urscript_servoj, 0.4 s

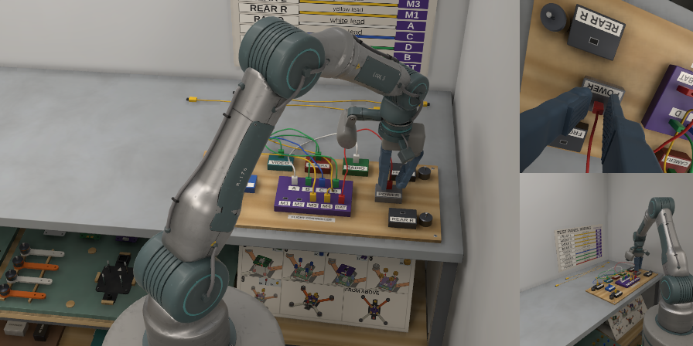R joints 63 30 99 3 54 -45, 291 -482 833, 1 5 -100, 33 94 5, 19. Torso joints 26. Base. Camera -897 60 1964, 74 -16 -65, -24 -97 -3
servoj([1.0916, 0.5200, 1.7223, 0.0452, 0.9351, -0.7857])
rq_move(200)
set_torso([0.026])
set_base([0.000, 0.000, 0.0000])

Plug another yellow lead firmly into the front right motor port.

servoj([1.0622, 0.4712, 1.6218, 0.0012, 1.1093, -0.9694])
rq_move(192)
set_base([0.000, 0.000, 0.0001])
